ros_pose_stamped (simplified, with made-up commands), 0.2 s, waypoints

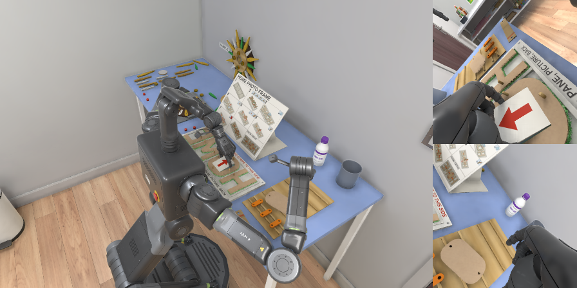R 399 -293 207, 0 1 -100, 87 50 0, 61, tips 15 -5 124, 15 99 125, 6 43 74, -10 41 66, -22 39 59. L 325 97 41, 14 -2 -99, -1 100 -2, 47, tips 14 -5 124, 15 -89 125, 6 -45 62, -10 -43 56, -22 -42 51. Base. Camera -252 -777 1068, 39 65 -66, 86 -51 0
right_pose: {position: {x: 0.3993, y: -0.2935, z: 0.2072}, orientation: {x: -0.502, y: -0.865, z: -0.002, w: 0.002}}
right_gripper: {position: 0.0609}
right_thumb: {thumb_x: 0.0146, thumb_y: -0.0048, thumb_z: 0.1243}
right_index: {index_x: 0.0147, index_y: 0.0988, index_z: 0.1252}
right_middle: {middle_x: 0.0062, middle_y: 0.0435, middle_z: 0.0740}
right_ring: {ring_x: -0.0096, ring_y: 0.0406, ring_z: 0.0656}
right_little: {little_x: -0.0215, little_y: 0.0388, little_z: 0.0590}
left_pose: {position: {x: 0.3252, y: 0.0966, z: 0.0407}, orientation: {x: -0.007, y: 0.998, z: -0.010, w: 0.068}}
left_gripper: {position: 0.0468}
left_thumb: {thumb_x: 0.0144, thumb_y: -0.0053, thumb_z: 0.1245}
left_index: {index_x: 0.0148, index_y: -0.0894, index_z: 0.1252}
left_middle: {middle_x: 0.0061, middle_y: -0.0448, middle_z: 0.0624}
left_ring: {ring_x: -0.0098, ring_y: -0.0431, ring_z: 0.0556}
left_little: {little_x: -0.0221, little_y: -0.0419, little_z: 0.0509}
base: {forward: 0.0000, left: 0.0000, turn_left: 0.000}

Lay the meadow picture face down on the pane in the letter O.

right_pose: {position: {x: 0.3985, y: -0.2941, z: 0.2077}, orientation: {x: -0.504, y: -0.864, z: -0.002, w: 0.006}}
right_gripper: {position: 0.0610}
right_thumb: {thumb_x: 0.0147, thumb_y: -0.0048, thumb_z: 0.1243}
right_middle: {middle_x: 0.0063, middle_y: 0.0436, middle_z: 0.0739}
right_little: {little_x: -0.0214, little_y: 0.0388, little_z: 0.0591}
left_pose: {position: {x: 0.3253, y: 0.0966, z: 0.0400}, orientation: {x: -0.007, y: 0.998, z: -0.009, w: 0.062}}
left_gripper: {position: 0.0453}
left_index: {index_x: 0.0148, index_y: -0.0896, index_z: 0.1252}
left_middle: {middle_x: 0.0061, middle_y: -0.0448, middle_z: 0.0623}
left_ring: {ring_x: -0.0100, ring_y: -0.0425, ring_z: 0.0561}
left_little: {little_x: -0.0215, little_y: -0.0413, little_z: 0.0511}
base: {forward: -0.0002, left: 0.0000, turn_left: -0.001}
